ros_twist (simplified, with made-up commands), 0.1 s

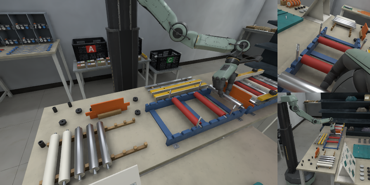R 665 281 82, 34 -1 -94, -8 -100 -2, 13, tips 20 34 148, 20 78 150, 8 54 76, -13 52 67. Base. Camera 937 -402 487, -71 38 -59, 46 89 2

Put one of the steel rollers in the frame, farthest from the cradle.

twist: {linear: {x: 0.010, y: -0.003, z: -0.008}, angular: {x: 0.00, y: 0.00, z: 0.00}}
gripper: {position: 0.000}
thumb: {thumb_x: 0.000, thumb_y: 0.000, thumb_z: 0.000}
index: {index_x: 0.000, index_y: 0.000, index_z: 0.000}
middle: {middle_x: 0.000, middle_y: 0.000, middle_z: 0.000}
ring: {ring_x: 0.000, ring_y: 0.000, ring_z: 0.000}
cmd_vel: {linear: {x: 0.000, y: 0.000}, angular: {z: 0.00}}
